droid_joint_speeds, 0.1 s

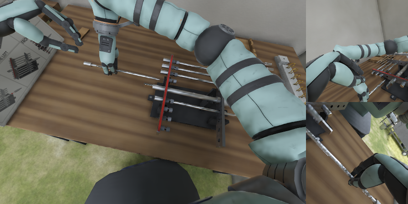R joints 98 27 -58 69 151 -124 -46, 525 14 76, 16 -3 -99, -89 43 -16, 4, tips 12 31 105, 18 47 106, 3 47 106. L joints 70 75 -32 123 125 -45 30, 465 71 229, -18 -67 -72, -66 63 -41, 3, tips 13 -32 105, 17 -47 106, 3 -47 105. Torso joints 130. Base. Camera 214 -19 413, 42 -18 -89, -24 -97 7

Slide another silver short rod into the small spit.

[0.02, 0.14, -0.07, 0.14, 0.20, -0.10, 0.09, 1.00, 0.000, 0.000, 0.000, 0.000, 0.000, 0.000, 0.000, 0.000, 0.000, -0.01, 0.00, 0.01, 0.00, 0.01, 0.00, -0.01, 0.96, 0.000, 0.000, 0.000, 0.000, 0.000, 0.000, 0.000, 0.000, 0.000, 0.000, 0.000, 0.000, 0.00]
